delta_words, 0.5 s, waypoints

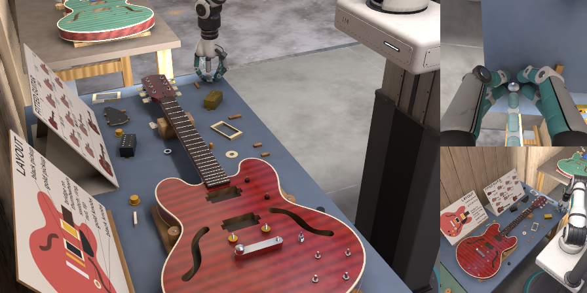R -54 787 1592, 0 100 0, -89 0 45, 27, tips 0 -22 147, 21 -6 146, 12 18 146, -13 17 146, -21 -7 146. Base. Camera 802, -2 56 83, 100 3 0

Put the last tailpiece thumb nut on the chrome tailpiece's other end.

R right 0 cw 1 close 14t500509500i492502500m496493500r505493500l508502500 B500500500
